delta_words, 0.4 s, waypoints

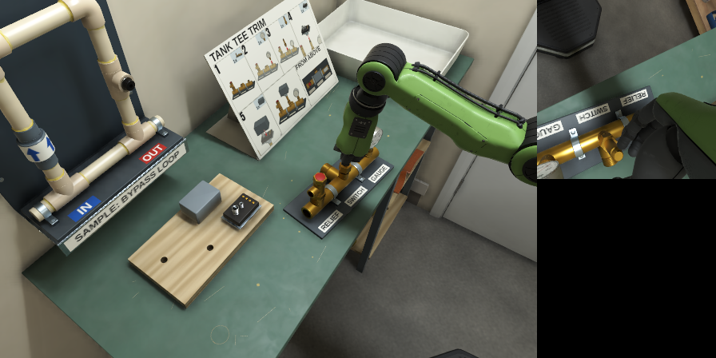R 172 605 614, -2 75 66, -21 64 -73, 32, tips 15 24 124, 24 70 125, 6 71 125, -10 40 66. Base. Camera 773, -1 77 64, 100 1 0

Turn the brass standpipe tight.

R down 15 away 2 tipnear 1 ccw 32 tipright 9t500500500i500500500m500500500r500500500
